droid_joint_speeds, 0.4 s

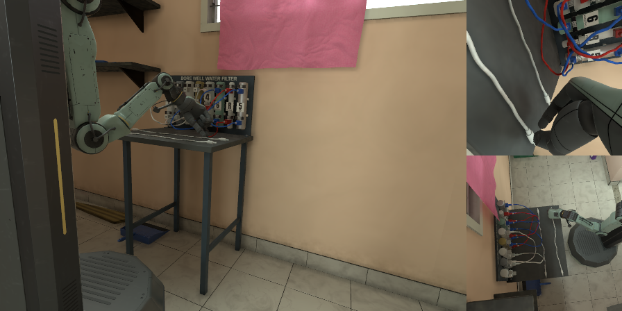R joints 26 -3 135 -18 -83 -35, 447 -272 764, -10 -61 -79, 99 -17 0, 0, tips 20 43 148, 22 69 150, 8 52 89, -14 49 80. Torso joints 455. Base. Camera -565 -648 887, 95 23 -20, 24 -97 5

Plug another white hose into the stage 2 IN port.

[0.05, -0.06, -0.13, 0.01, 0.19, 0.04, 1.00, -0.002, -0.017, 0.005, -0.003, 0.016, 0.005, -0.001, 0.000, 0.003, 0.000, -0.001, 0.006, 0.000, 0.000, 0.000, 0.000]
